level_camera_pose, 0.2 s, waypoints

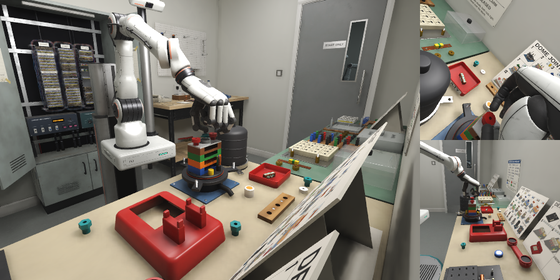R 9 190 698, 2 100 -1, 93 -2 -37, 15, tips 24 41 154, 24 93 157, 9 62 105, -14 57 94, -30 55 85. Base. Camera 361, 0 29 96, 100 -1 0
R502548425502600499593498463015t500500500i500500500m500500500r500500500l500500500 B500500500

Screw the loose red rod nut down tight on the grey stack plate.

R502548425503600501600497506015t499499500i500500499l500500499
